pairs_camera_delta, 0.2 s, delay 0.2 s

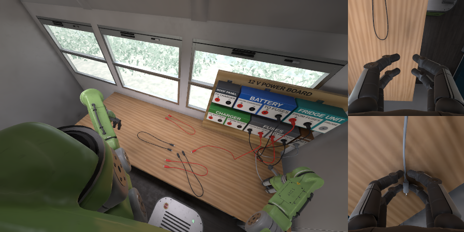R 555 412 712, -3 58 81, 91 -31 26, 7, tips 18 -12 147, 18 11 147, -18 13 147, -18 -14 147. L -363 84 721, 0 65 76, -38 71 -60, 26, tips 18 21 147, 18 -21 147, -18 -21 147, -18 21 147. Base. Camera 827, 0 -65 -76

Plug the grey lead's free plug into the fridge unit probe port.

R: position x=+0 y=+3 z=+4 rotation rx=+0.0 ry=-0.1 rz=+0.0 grip=-7 thumb thumb_x=+0 thumb_y=+9 thumb_z=-1 index index_x=+0 index_y=-10 index_z=-1 middle middle_x=+0 middle_y=-1 middle_z=+0 ring ring_x=+0 ring_y=+1 ring_z=+0 | L: position x=+0 y=+0 z=+0 rotation rx=+0.0 ry=-0.1 rz=+0.1 grip=-1 thumb thumb_x=+0 thumb_y=-1 thumb_z=+0 index index_x=+0 index_y=+0 index_z=+0 middle middle_x=+0 middle_y=+0 middle_z=+0 ring ring_x=+0 ring_y=+0 ring_z=+0 | base forward=+0 left=+0 turn_left=+0.0
